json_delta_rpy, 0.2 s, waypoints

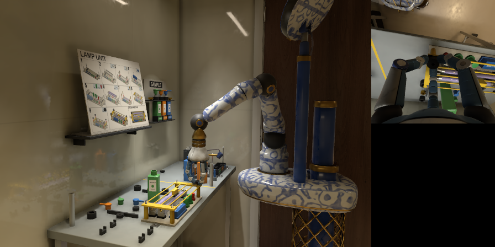R 345 346 80, 0 0 -100, 35 94 0, 20, tips 0 -18 146, 16 8 146, -15 9 146. Base. Camera -34 1514 430, 35 -93 -8, -94 -35 0

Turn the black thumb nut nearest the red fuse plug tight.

{"arm": {"position": {"x": 0.0, "y": 0.0, "z": -2.0}, "rotation": {"roll": -0.5, "pitch": 0.1, "yaw": -29.5}, "grip": 0.04, "thumb": {"thumb_x": 0.0, "thumb_y": 13.6, "thumb_z": -6.5}, "index": {"index_x": -17.5, "index_y": -6.8, "index_z": -9.0}, "middle": {"middle_x": 17.2, "middle_y": -10.9, "middle_z": -9.6}}, "base": {"forward": 0.0, "left": -0.5, "turn_left": 0.0}}
